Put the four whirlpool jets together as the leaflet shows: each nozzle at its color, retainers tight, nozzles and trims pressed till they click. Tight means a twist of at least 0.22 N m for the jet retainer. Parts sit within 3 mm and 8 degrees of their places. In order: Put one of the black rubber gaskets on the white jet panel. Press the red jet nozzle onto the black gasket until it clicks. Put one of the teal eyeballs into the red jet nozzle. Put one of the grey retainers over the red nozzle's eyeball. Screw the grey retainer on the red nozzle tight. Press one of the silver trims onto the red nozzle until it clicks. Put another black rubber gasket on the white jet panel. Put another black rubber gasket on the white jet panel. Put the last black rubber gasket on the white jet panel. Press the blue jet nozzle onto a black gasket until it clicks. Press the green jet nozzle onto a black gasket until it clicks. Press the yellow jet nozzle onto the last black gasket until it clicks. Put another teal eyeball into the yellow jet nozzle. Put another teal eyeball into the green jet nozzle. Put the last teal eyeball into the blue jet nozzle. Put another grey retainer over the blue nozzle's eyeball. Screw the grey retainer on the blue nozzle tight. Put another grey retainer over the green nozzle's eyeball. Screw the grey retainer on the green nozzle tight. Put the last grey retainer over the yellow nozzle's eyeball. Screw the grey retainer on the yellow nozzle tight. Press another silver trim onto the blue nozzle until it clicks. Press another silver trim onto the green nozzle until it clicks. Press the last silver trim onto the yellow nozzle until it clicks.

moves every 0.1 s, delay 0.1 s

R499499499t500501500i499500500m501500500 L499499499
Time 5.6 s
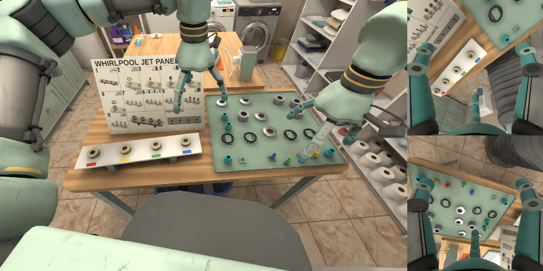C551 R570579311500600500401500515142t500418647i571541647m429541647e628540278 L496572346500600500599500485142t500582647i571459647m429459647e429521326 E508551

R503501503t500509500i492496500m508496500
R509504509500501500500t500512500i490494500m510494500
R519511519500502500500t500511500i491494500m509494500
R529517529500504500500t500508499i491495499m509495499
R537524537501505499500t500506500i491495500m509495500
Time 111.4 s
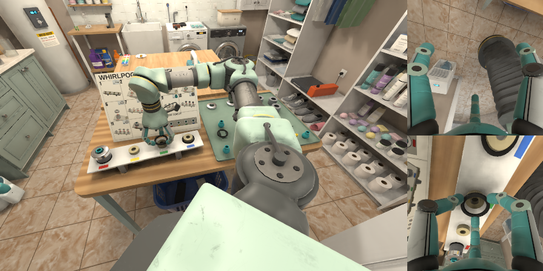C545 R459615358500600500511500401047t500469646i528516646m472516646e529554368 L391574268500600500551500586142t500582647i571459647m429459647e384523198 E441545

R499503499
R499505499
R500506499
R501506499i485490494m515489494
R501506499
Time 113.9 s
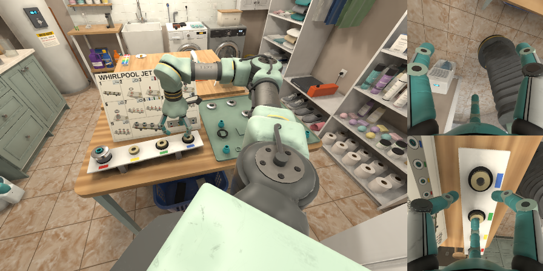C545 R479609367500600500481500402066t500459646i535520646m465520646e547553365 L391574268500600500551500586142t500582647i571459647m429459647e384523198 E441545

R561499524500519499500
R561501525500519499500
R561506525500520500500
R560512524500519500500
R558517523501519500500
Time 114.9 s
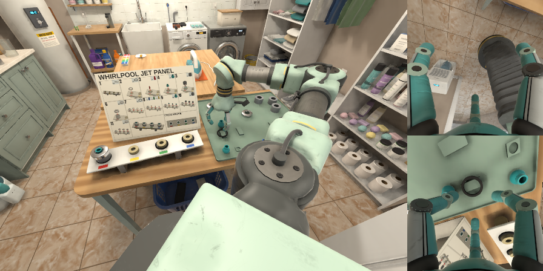C545 R522618386500600500436499424066t500459646i535520646m465520646e581553348 L390574268500600500551500586142t500582647i571459647m429459647e383523198 E441545

hold
hold
hold
R501510499
R501523498
R501532498
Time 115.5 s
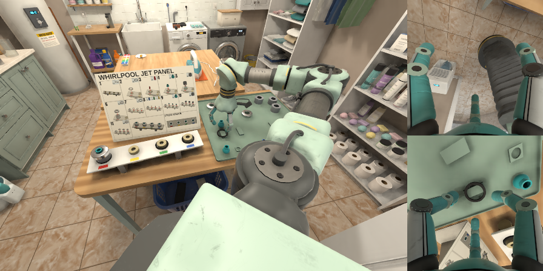C545 R524621387500600500434500425066t500459646i535520646m465520646e582553347 L391574268500600500551500586142t500582647i571459647m429459647e383523198 E441545

R500532499t500504500i497498500m503498500
R500525499t500505500i496498500m504498500
R501517498i496498500m504498500
R501509498t500505500i496498500m504498500
R501505498t500505500i496498500m504498500
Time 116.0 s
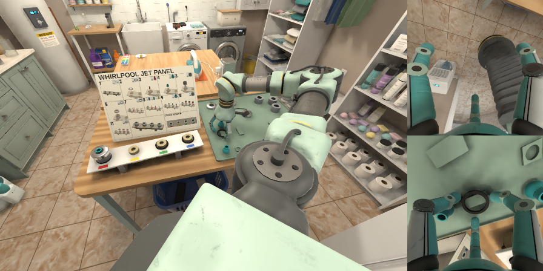C545 R524632387500600499434500425058t500464646i532519646m468519646e581554348 L391574268500600500551500586142t500582647i571459647m429459647e383523198 E441545

Rt500505500i496498500m504498500
R500500499t500502500i496498500m504498500
Rt500499500i499500500m499500500
Rt500505498i494497498m506496498
Rt500511497i488493496m512493496
Rt500515496i484490494m517490494
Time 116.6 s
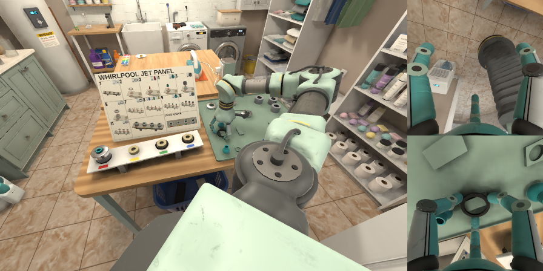C545 R524634387500600500434500425051t500467646i528517646m471517646e580554349 L391574268500600500551500586142t500582647i571459647m429459647e383523198 E441545

R500493499t500513496
R500484499i484491494
R496470497
R488458493
R475453488
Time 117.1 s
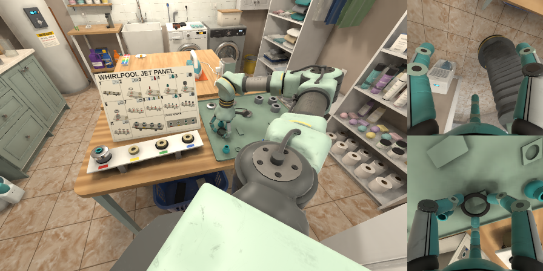C545 R524630387500600500434499425047t500469646i527516646m472517646e581553348 L391574268500600500551500586142t500582647i571459647m429459647e383523198 E441545

R460457482
R448464477
R440470474500500499500
R438475473
R436481472
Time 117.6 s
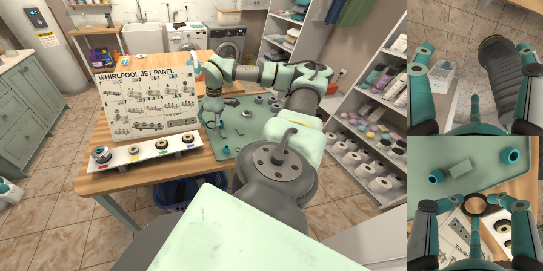C545 R508614381500600500434500425047t500469646i527516646m472516646e573553354 L390574268500600500551500586142t500582647i571459647m429459647e383523198 E441545

R436487472e445499526
R435492471e440497523 Le500499502
R434495471e436496520
R433498471
R433499471
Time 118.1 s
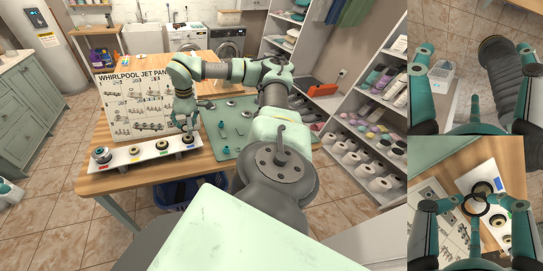C545 R479610369501600500434500425047t500469646i527516646m472516646e546552365 L391574268500600500551500586142t500582647i571459647m429459647e384524198 E441545

R434501471
R434502471
R434504471
R436506471
R438508472
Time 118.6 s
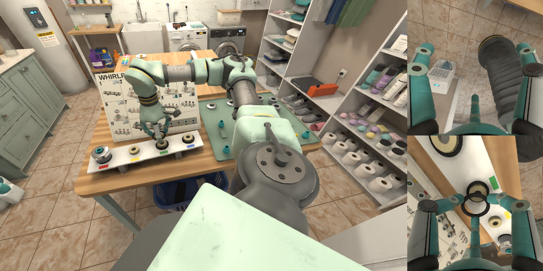C545 R455610359501600500434500425047t500469646i527516646m472516646e524553368 L391574268500600500551500586142t500582647i571459647m429459647e384523198 E441545

R447509476
R458509481i485490494
R473507487
hold
hold
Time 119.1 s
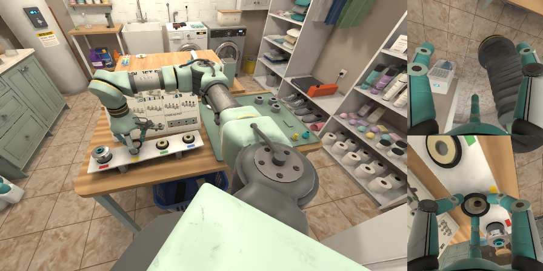C545 R434614351501600500434500425047t500469646i527516646m472517646e503556365 L391574268500600500551500586142t500582647i571459647m429459647e384523198 E441545

hold
hold
hold
R500499499
R500501499
R500503499
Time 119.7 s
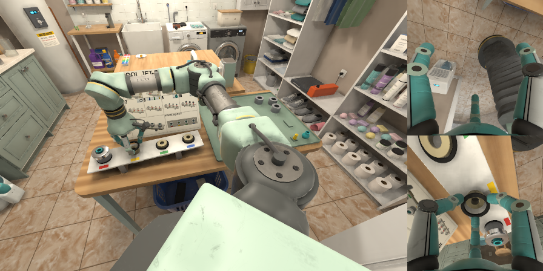C545 R433615350500600500434500425047t500469646i527516646m472517646e502556365 L391574268500600500551500586142t500582647i571459647m429459647e384523198 E441545

R500505499
R500506499
R501506499
R501506499
R501506499
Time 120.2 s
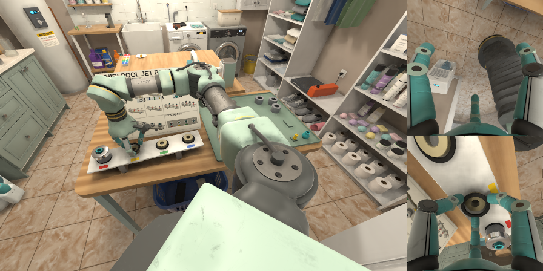C545 R433618350500600500434500425047t500469646i527516646m472517646e502557365 L391574268500600500551500586142t500582647i571459647m429459647e384523198 E441545

R501506499t500509497i489492496m512493496
R500505499t500503499i496497499m504497499
R500503499t500499500i501500500m499500500
Rt500498500i502501500m498501500
R501500498t500497500i502502500m497502500
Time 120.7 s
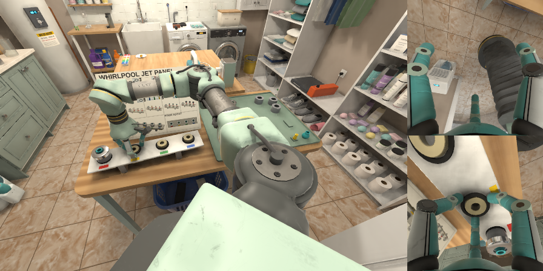C545 R433620350500600500434500425051t500467646i529516646m471517646e502559364 L391574268500600500551500586142t500582647i571459647m429459647e384523198 E441545

Rt500496500i503502500m497502500
Rt500494500i504503500m496502500
Ri504502500
hold
R500493499t500510500i492495500m508495500
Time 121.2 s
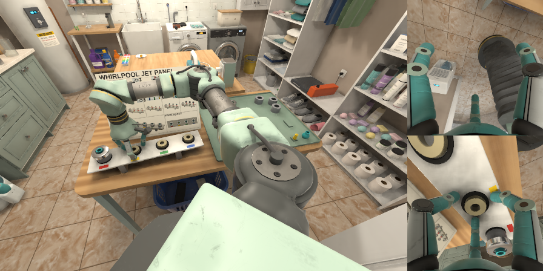C545 R433620350500600500434500425062t500461646i533519646m467519646e502559364 L391574268500600500551500586142t500582647i571459647m429459647e384523198 E441545

R501484499t500512500i490494500m510494500
R509476500500499500500t500512500i490494500m510494500
R525471502500498500500t500505500i496498500m504498500
R543474505500497500500t500504498i495497498m505497498
R558481507500496500500t500503500i497499500m502499500
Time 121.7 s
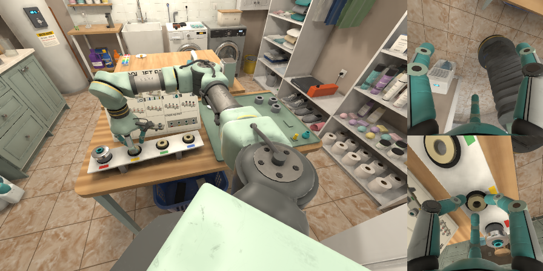C545 R437614351500600500435500424038t500474646i524514646m476514646e505556365 L391574268500600500551500586142t500582647i571459647m429459647e384523198 E441545

R566488508500496500500t500504501i497498501m503498501
R569493509500496500500i498499501m502499501
R570495509500496500500t500503499i496498499m504498499
R570496509500496500500t500500499i499499500m502499500
R571496508500496499500t500499500
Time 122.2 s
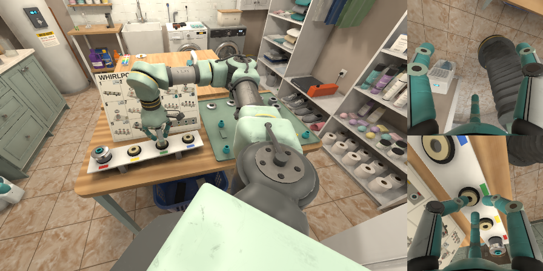C545 R463610355499600500439500421028t500479646i519511646m481511646e530553368 L391574268500600500551500586142t500582647i571459647m429459647e384523198 E441545

R571497508500496499500t500499501
R571497508500496499500
R570498509500496500500
R570499509500496500500
R570500509500496500500
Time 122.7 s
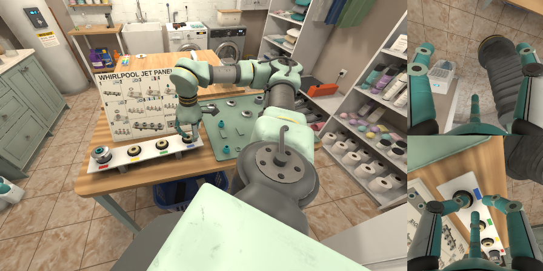C545 R494609359499600500444500417029t500478647i520511647m481511647e565553358 L391574268500600500551500586142t500582647i571459647m429459647e384523198 E441545

R570502509500496499500e562502462 Le500501501
R570504508500496499500e558503458
R570507508500496499500e554503456
R570508508500496500500e551501453
R570509509500496500500
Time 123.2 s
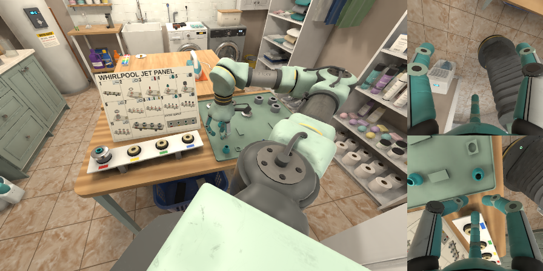C545 R520611363500600500448500414029t500478647i520511647m481511647e585553345 L391574268500600500551500586142t500582647i571459647m429459647e383523198 E441545

R570509509500496500500
R570510509501496499500
R570510508501496499500e530496456
R569510508501496499500
R566510508500496500500
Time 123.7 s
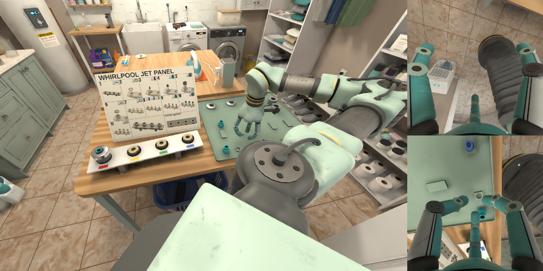C545 R548616367500600500453500412029t500478647i520511647m481511647e602552325 L390574268500600500551500586142t500582647i571459647m429459647e383524198 E441545

R558510507500496500500
R545507505
R530504503501498499500
R516501501
hold
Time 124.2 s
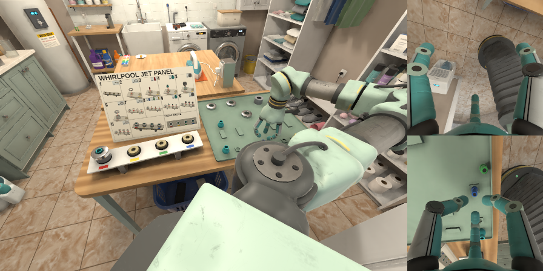C545 R567620370500600500457500410029t500478647i520511647m481511647e608551313 L390574268500600500551500586142t500582647i571459647m429459647e383524199 E441545

R502499499
R501499499500500500500
hold
hold
R500507499
R501516499
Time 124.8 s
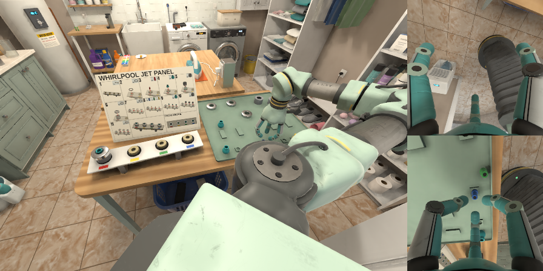C545 R568620370500600500458500409029t500478647i520511647m481511647e608550313 L390574268500600500551500586142t500582647i571459647m429459647e383524199 E441545

R501522499e499514504
R501523499t500505500i496498500m504498500e498516503
R500518499t500506500i495498500m504497500
R500511499t500506500i495498500m505497500
R500506499t500506500i495497500m505497500
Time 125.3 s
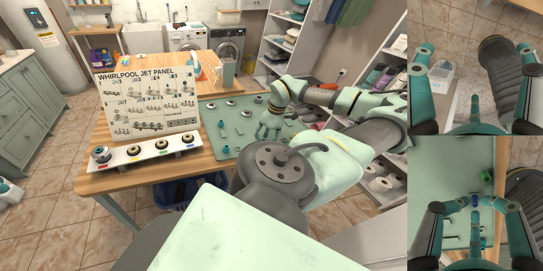C545 R569627370500600500458500409022t500482647i517510647m484510647e608554313 L390573268500600500551500586142t500582647i571459647m429459647e383523199 E441545

R500503499t500506500i495497500m505497500
Rt500506500i495497500m505497500
Rt500506500i495497500m505497500
Rt500504498i496497497m505497497
Rt500509494i489493492m512493492
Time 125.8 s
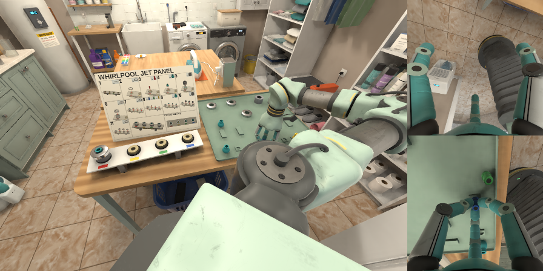C545 R569629370500600500458500409010t500489648i512507648m488507648e608555314 L390573268500600500551500586142t500582647i571459647m429459647e383523199 E441545

Rt500514491i482490487m518490487
Rt500515491i481489487m519489487
R500494498
R500485498i482490489
R496472498
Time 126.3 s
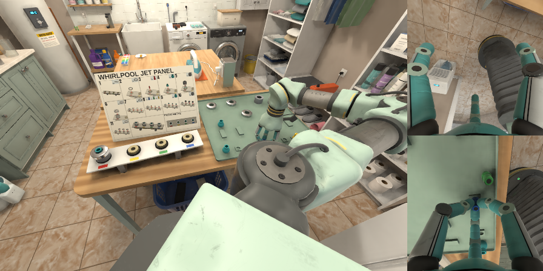C545 R569629370500600500458500409007t500490646i511506646m490506646e608555313 L390573268500600500551500586142t500582647i571459647m429459647e383523199 E441545

R489460498
R475457498
R458464497e489490522
R444473496e483499533
R437480496
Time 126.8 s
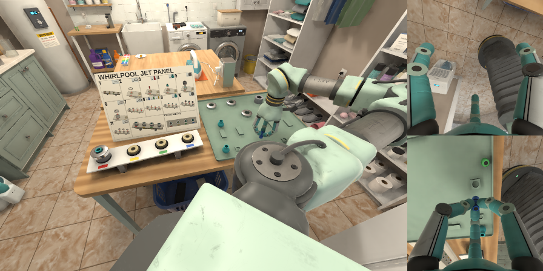C545 R562615370500600500458500409007t500490646i511506646m490506646e607548316 L390573268500600500551500586142t500582647i571459647m429459647e383523199 E441545

R434483496
R433486495
R432487495
R432488495
R432490495
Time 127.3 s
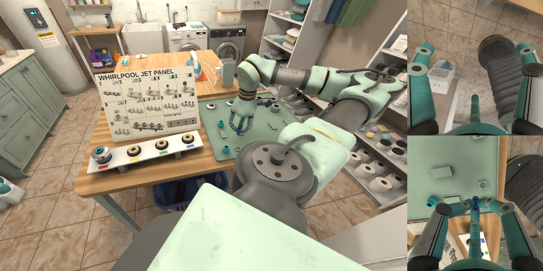C545 R535610369500600500458500409007t500490646i511506646m490506646e596550333 L390574268500600500551500586142t500582647i571459647m429459647e383523198 E441545

R432492495
R431494495
R431496495
R433500495
R436503495
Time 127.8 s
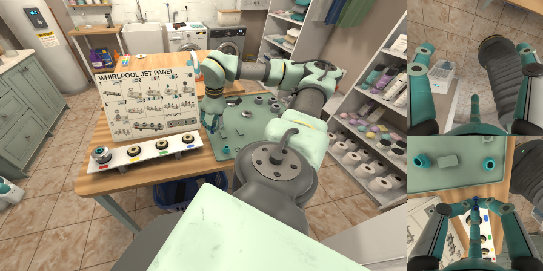C545 R507607368501600500458500409007t500490646i511506646m490506646e576551352 L391574268500600500551500586142t500582647i571459647m429459647e383523198 E441545

R445504496
R457504496
R472503497
R485501497
hold
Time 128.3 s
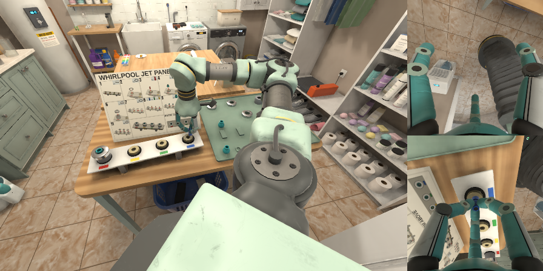C545 R487609367501600500458500409007t500490646i511506646m490506646e557554362 L391574268500600500551500586142t500582647i571459647m429459647e384523198 E441545

hold
hold
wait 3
R500499499
R500501500
R500503500
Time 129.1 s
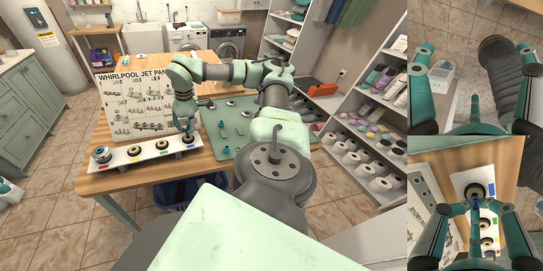C545 R485610366500600500458500409007t500490646i511506646m490506646e555554363 L391574268500600500551500586142t500582647i571459647m429459647e384523198 E441545

R500505500
R501505499
R501506498
R501506498
R500506498
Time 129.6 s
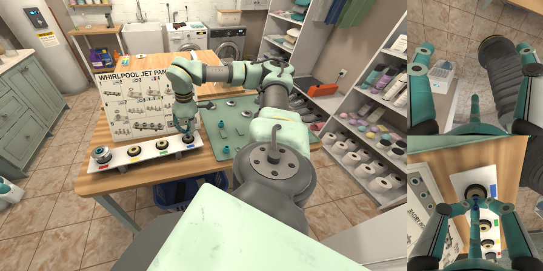C545 R485612367500600500458500409007t500490646i511506646m490506646e555555363 L391574268500600500551500586142t500582647i571459647m429459647e384523198 E441545

R500506499
R500506499i481491488
R501506499
R501506498
R501506498
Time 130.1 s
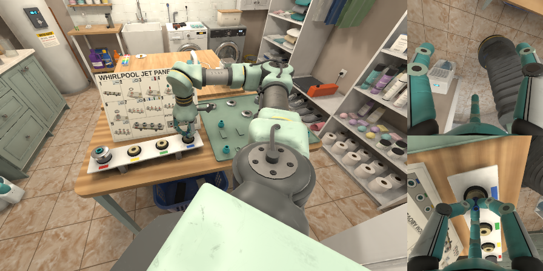C545 R485615367500600500458500409007t500490646i511506646m490506646e555555363 L391574268500600500551500586142t500582647i571459647m429459647e384523198 E441545

hold
R500502499
R500499499
R500497498
hold
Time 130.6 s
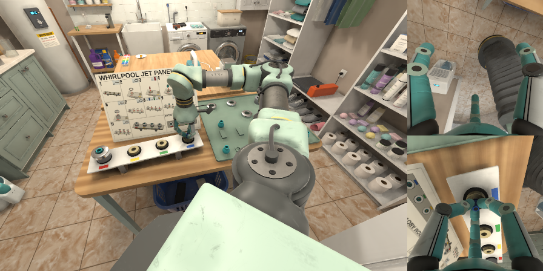C545 R485616367500600500458500409007t500490646i511506646m490506646e555556363 L391574268500600500551500586142t500582647i571459647m429459647e384523198 E441545

R500497498
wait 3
R500496498
hold
Ri482491489m519490487
hold
hold
R500498498t500507496i490495495m510495494
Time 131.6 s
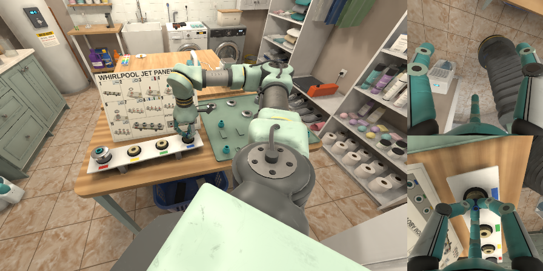C545 R485616367500600500458500409007t500490646i511506646m490506646e555555362 L391574268500600500551500586142t500582647i571459647m429459647e384523198 E441545

Rt500499500i499500500m500499500
Rt500499500i501501500m499501500
R500499499t500498500i502502500m498501500
Rt500497499i503502499m497502499
Rt500493500i506504500m495504500
Rt500493500
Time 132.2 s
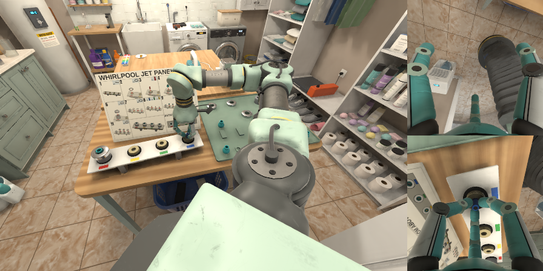C545 R485616367500600500458500409015t500485646i514508646m487507646e555555363 L391574268500600500551500586142t500582647i571459647m429459647e384523198 E441545

R501496498i503502500
R501489498t500497500i502501500m497502500
R503480499
R515473499
R530471499
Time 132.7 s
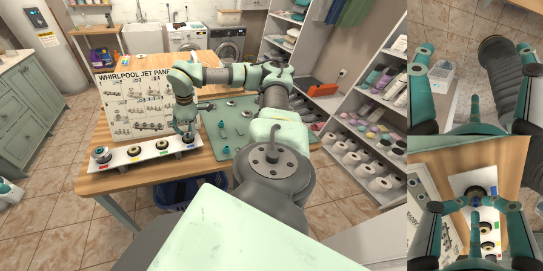C545 R485613367500600500458500409027t500478646i519511646m482511646e555555362 L391574268500600500551500586142t500582647i571459647m429459647e384523198 E441545

R547477498
R559485498
R566494498e556497469 Le500502502
R567499498
R567503498
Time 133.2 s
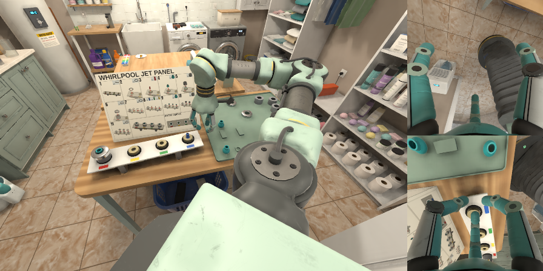C545 R505606367500600500458500409028t500478646i519511646m481511646e572551355 L391574268500600500551500586142t500582647i571459647m429459647e383523198 E441545

R567505498
R567506498e548497455
R568507498e546498452
R568508498e540497452
R568509498e537497451
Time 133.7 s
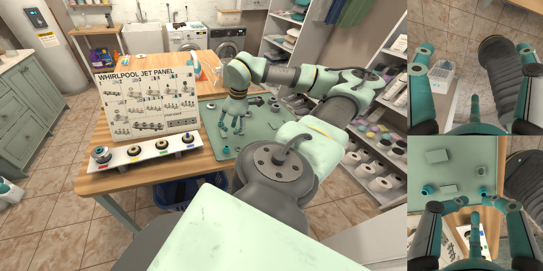C545 R532609367500600500458500409028t500478646i519511646m481511646e594551336 L390574268500600500551500586142t500582647i571459647m429459647e383524198 E441545

R567511498e531496453
R566511499e527497455
R566513498e523499457
R566513498
R563514498
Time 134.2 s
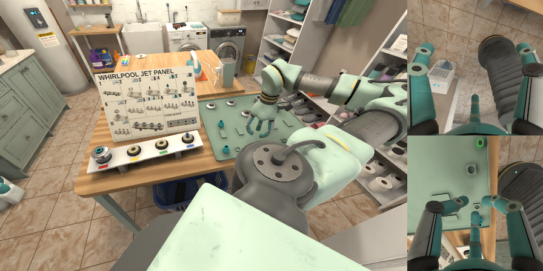C545 R559614367500600500458500409028t500478646i519511646m481511647e607550317 L390574268500600500551500586142t500582647i571459647m429459647e383524199 E441545

R559514498
R548511499
R535508499
R521505499
hold
